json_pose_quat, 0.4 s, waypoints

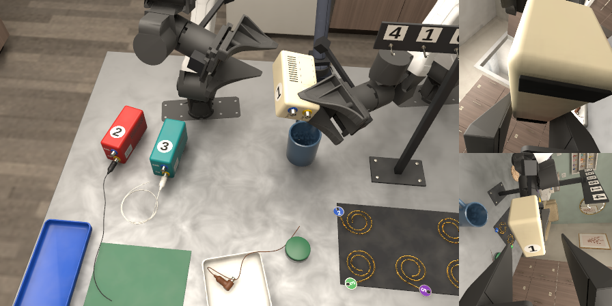R 197 -171 293, 40 86 -32, 11 30 95, 75. L 271 -115 250, 48 -86 17, -15 -28 -95, 50. Camera 785 -270 850, -57 3 -82, 7 100 -1
{"right": {"position": [0.197, -0.171, 0.293], "rotation": [0.133, 0.166, 0.795, 0.569], "gripper": 0.075}, "left": {"position": [0.271, -0.115, 0.250], "rotation": [0.092, -0.246, 0.593, -0.761], "gripper": 0.050}}

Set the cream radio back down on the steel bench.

{"right": {"position": [0.202, -0.132, 0.256], "rotation": [0.098, 0.165, 0.800, 0.568]}, "left": {"gripper": 0.045}}
